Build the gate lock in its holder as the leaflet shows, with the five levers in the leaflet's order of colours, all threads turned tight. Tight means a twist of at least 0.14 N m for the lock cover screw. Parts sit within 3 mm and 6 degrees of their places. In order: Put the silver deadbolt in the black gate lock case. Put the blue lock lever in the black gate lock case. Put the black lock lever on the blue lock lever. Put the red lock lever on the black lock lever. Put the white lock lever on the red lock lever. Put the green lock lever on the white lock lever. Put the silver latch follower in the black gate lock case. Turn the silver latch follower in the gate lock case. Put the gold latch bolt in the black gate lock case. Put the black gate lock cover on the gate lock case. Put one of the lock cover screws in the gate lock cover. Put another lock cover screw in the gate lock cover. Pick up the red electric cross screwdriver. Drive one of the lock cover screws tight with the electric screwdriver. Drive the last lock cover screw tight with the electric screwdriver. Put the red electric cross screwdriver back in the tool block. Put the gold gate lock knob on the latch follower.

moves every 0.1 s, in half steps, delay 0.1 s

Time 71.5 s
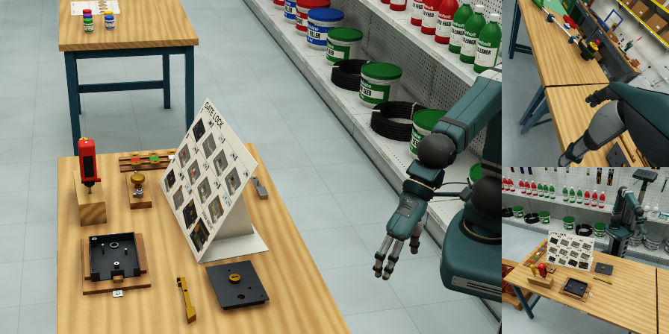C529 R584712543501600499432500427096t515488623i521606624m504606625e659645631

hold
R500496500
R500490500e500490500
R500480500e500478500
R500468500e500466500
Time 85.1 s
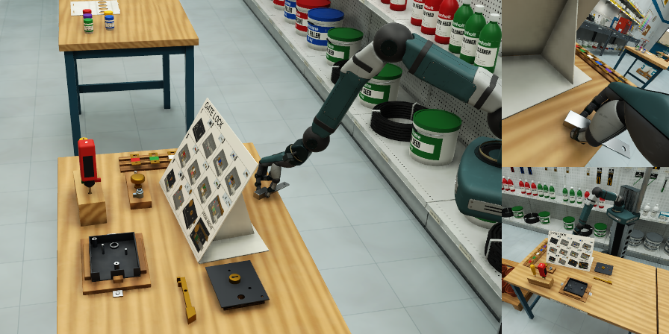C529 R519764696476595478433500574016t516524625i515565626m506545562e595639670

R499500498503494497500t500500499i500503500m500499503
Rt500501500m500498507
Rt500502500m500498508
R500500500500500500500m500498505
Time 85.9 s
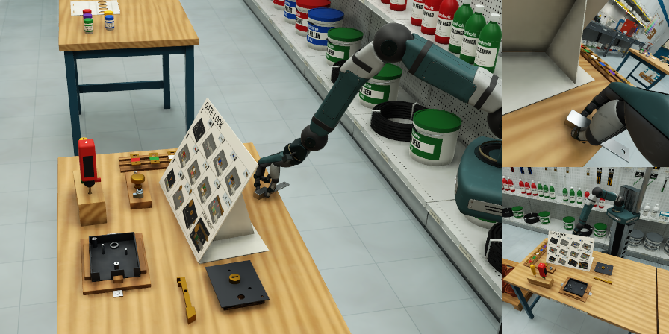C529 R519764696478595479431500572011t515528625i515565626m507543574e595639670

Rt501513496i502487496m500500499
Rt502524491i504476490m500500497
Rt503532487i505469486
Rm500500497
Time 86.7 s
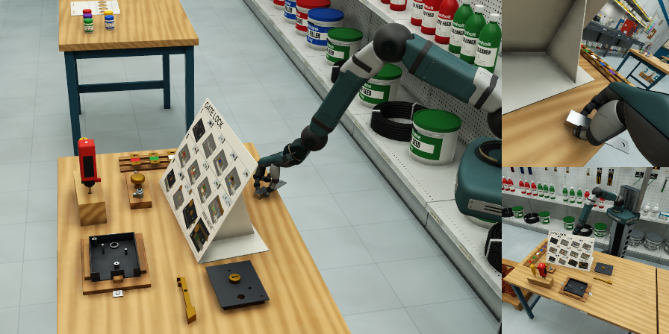C529 R519764696478595479431500572008t514530624i517563625m507544569e595639670

Rt504521493i503478492m500500497
Rt504517495i503482494m500500497
Rt503515495i503485495m500500497
Rt502513496i502486496
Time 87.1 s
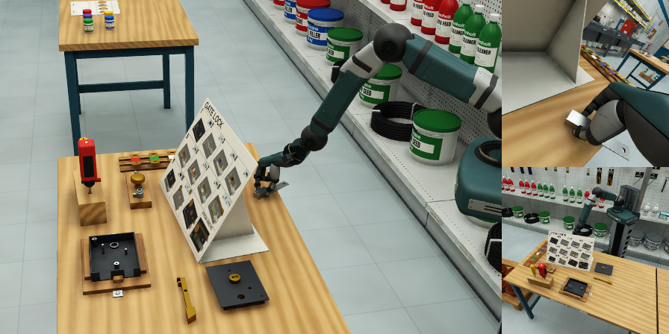C529 R519764696478595479431500572009t515530624i515563625m507544565e595639670

Rt502511497i502488497m500501498
Rt501510497i501489497
Rt501509498i501490497
R501500502497506503500
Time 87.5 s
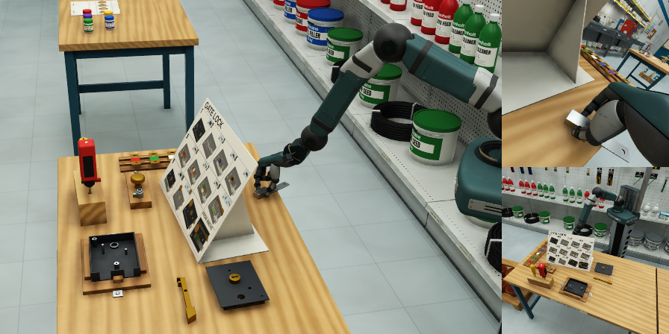C529 R519764696478595479431500572010t516529624i515563626m507545563e595639670

R503500501492512508500
R504500500491514510500i502492498
R503500501493512509500t501509498i501492498
R501500502496508506500
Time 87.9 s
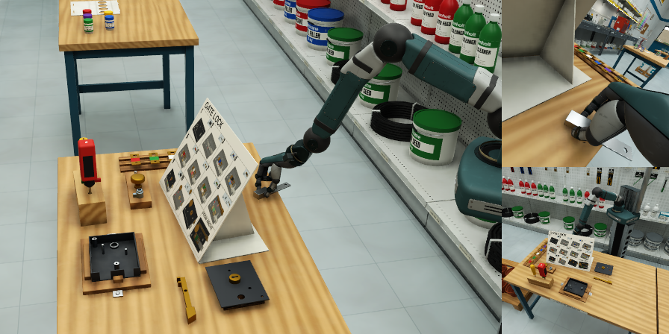C529 R520764696471593476437500577011t515528625i516563625m507545563e595639671

hold
hold
Rt501512497i502489497m500500501
Rt502521493i503480493
Rt504531488i506471487
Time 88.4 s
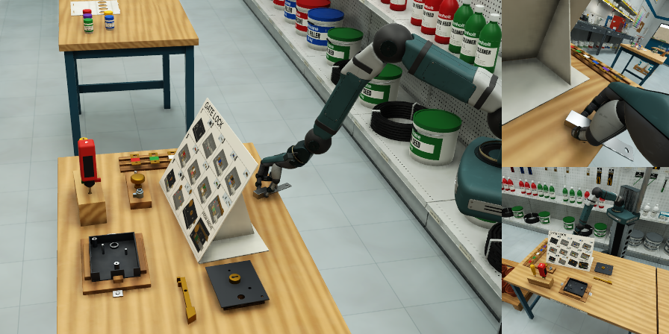C529 R519764696469592476438500579011t515529625i515563626m507545563e595640671

Ri506470486
Rt503531487
Rm500500499
R502496499
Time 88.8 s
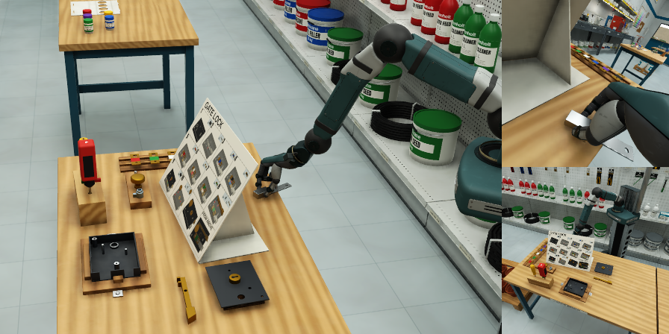C529 R519764696469592476438500579009t516530624i515562625m507545564e595640671

R501484497
R501470493
R506454469500496500500
R516444441500490500500
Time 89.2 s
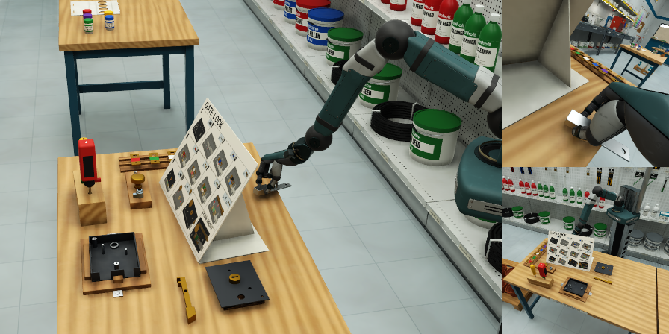C529 R520760695469592476438500578009t515530624i515563625m507545563e596637670

R529444409500486500500
R538452386499482498500
R545454376499480498500
R551456376499478498500
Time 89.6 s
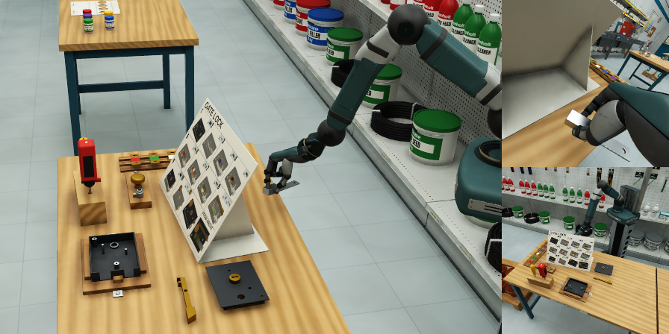C529 R527749675472592472430500571009t515530624i515563625m507545563e600624661

R558456377500476500500
R560456376500476500500
R557460373499474498500
R555466368499470498500
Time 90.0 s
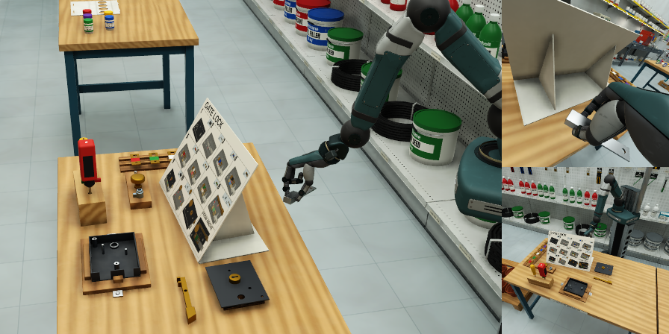C529 R541739647478592468417499556009t515530624i515563625m507545563e610610646

R548474364500468500500
R541480361500466500500
R535488359499464498500
R533496358499464498500
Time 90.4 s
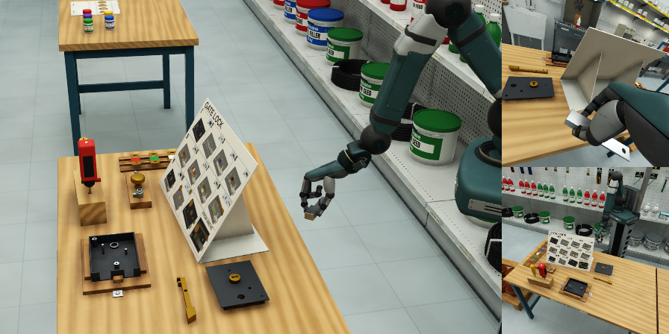C529 R549735622485592465408499538009t515530624i515563625m507545563e615605636

R535500359500464500500
R542500360500464500500
R550498363499464498500
R553498364500466500500
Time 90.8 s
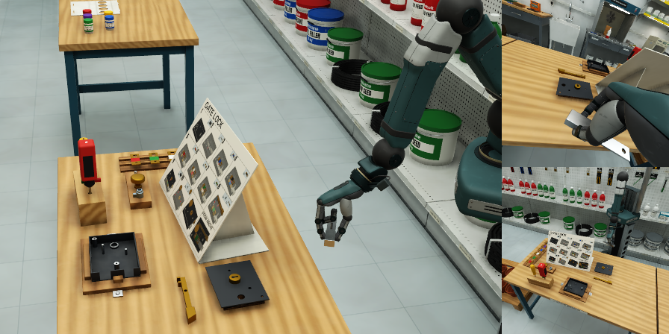C529 R557735594494593463401499513009t515530624i515563625m507545563e618605624

R546500367500466500500
R535500368500468500500
R516500369500472500500
R497498371500476500500
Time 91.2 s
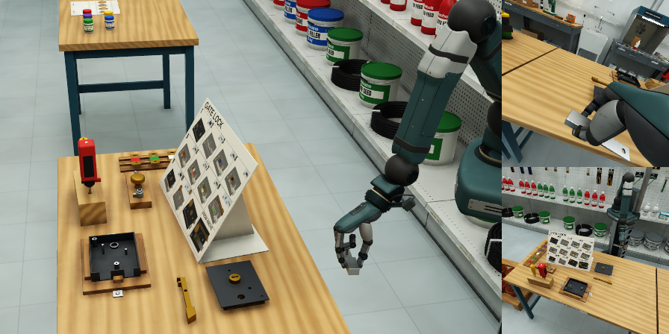C529 R566735568503593464401499490009t515530624i515563625m507545563e621606613

R479500374500480500500
R466498380500484500500
R460498382498486501500
R460498382498488501500
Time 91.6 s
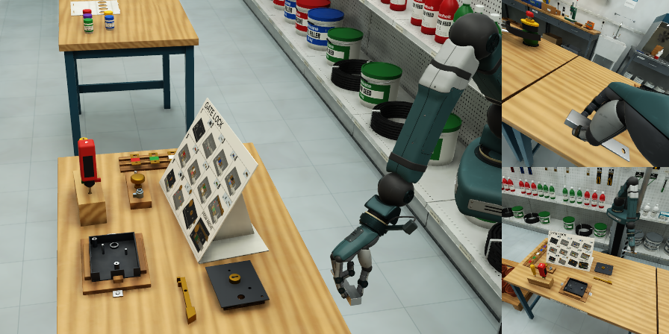C529 R561735542508593465403500476009t515530624i515563625m507545563e620611602

R465498382500488500500
R470498380500488500500
R475498380499488503500
R479498380499488503500
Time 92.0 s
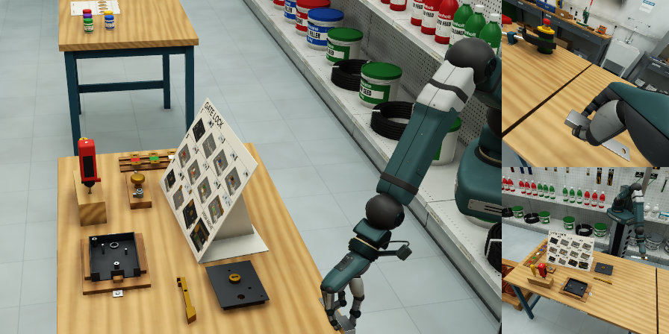C529 R554735518512593466405500468009t515530624i515563625m507545563e617621592

R485500383498488501500
R489498387498488501500
R494498414498492501500
R496498445498494501500
